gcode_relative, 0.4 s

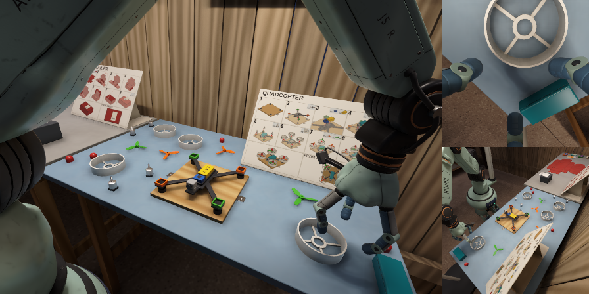R 289 -425 99, 2 0 -100, 38 -92 1, 72, tips 0 -44 147, 38 22 147, -38 22 147. Base. Camera -82 -297 406, 83 33 -45, 40 -92 7

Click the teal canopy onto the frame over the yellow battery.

G91 G1 X-5.3 Y-81.0 Z-21.4 A0.0 B0.6 C-15.0 S71.8
